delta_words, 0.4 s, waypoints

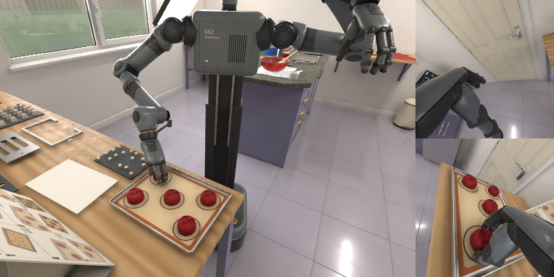R -167 550 623, 1 100 0, 36 0 -93, 48, tips 17 14 124, 26 79 125, 6 78 125, -13 42 60. L 387 127 594, -2 100 0, -11 0 99, 96, tips 17 13 122, 29 -106 123, 6 -107 125, -18 -107 121. Base. Camera 572, 1 53 85, 100 -2 0

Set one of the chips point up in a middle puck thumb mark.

R up 5 open 26t500487500i501513500m500514500r500499505 L right 0 B500500500
